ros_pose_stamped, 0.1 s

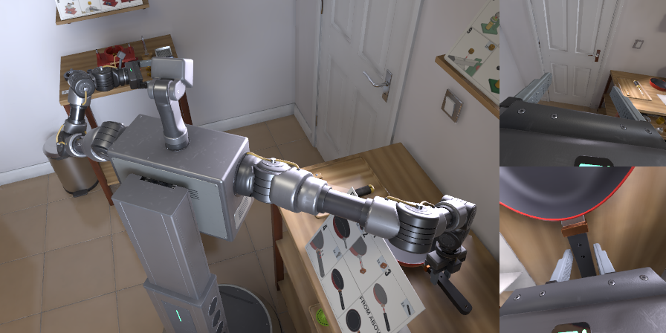R 171 -772 906, -8 -8 -99, 71 -70 0, 40. L 495 348 1242, 67 -72 -15, -74 -66 -12, 110. Base. Camera -673 -568 2162, 63 31 -71, 37 -92 -7
right_pose: {position: {x: 0.1705, y: -0.7721, z: 0.9055}, orientation: {x: 0.921, y: 0.387, z: -0.053, w: 0.021}}
right_gripper: {position: 0.0401}
left_pose: {position: {x: 0.4950, y: 0.3482, z: 1.2416}, orientation: {x: 0.677, y: -0.343, z: 0.611, w: 0.224}}
left_gripper: {position: 0.1100}
base: {forward: 0.0000, left: 0.0000, turn_left: 0.000}

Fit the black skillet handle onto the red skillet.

right_pose: {position: {x: 0.1703, y: -0.7719, z: 0.9059}, orientation: {x: 0.921, y: 0.387, z: -0.052, w: 0.021}}
right_gripper: {position: 0.0417}
left_pose: {position: {x: 0.4950, y: 0.3485, z: 1.2413}, orientation: {x: 0.677, y: -0.342, z: 0.611, w: 0.224}}
base: {forward: 0.0001, left: 0.0000, turn_left: -0.001}
